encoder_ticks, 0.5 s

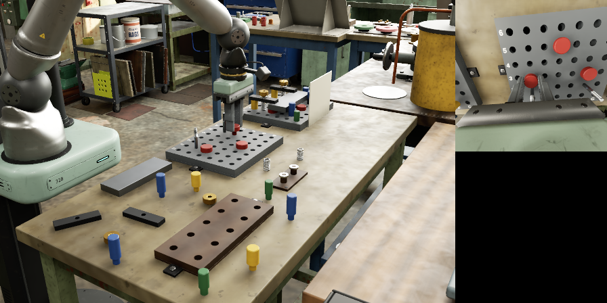R joints -19 28 24 107 -15 48 51, 425 304 48, 0 0 -100, 0 -100 0, 27. Torso joints 463. Base. Camera 1055 -666 483, -51 76 -40, 83 55 -2
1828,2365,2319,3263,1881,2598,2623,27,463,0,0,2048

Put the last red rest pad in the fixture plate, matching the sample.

1822,2379,2313,3269,1873,2579,2629,0,463,0,0,2048
